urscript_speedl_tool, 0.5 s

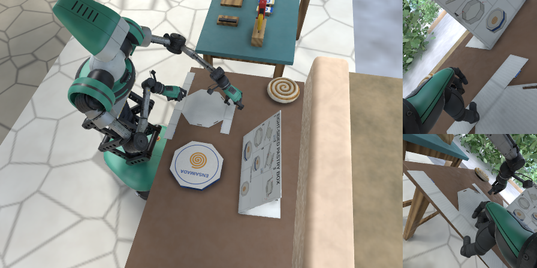R -199 1376 1095, 20 98 2, 97 -20 10, 30, tips 16 16 107, 16 78 107, 6 44 74, -10 40 66, -22 39 60. L 116 1369 1018, 7 100 -5, -83 8 56, 30, tips 16 -16 107, 16 -78 108, 6 -44 75, -10 -40 66, -21 -39 59. Base. Camera 1405, -4 85 53, 100 5 0

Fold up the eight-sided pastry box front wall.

speedl(in_tool([-0.003, -0.002, 0.068, -0.27, 0.00, 0.00]), a=5) # right
rq_move(175) # right
set_thumb([0.000, 0.000, 0.000]) # right
set_index([0.000, 0.000, 0.000]) # right
set_middle([0.000, 0.000, 0.000]) # right
set_ring([0.000, 0.000, 0.000]) # right
set_little([0.000, 0.000, 0.000]) # right
speedl(in_tool([0.003, 0.014, 0.042, -0.12, 0.00, 0.01]), a=5) # left
rq_move(175) # left
set_thumb([0.000, 0.000, 0.000]) # left
set_index([0.000, 0.000, 0.000]) # left
set_middle([0.000, 0.000, 0.000]) # left
set_ring([0.000, 0.000, 0.000]) # left
set_little([0.000, 0.000, 0.000]) # left
set_base([0.000, 0.000, 0.000])
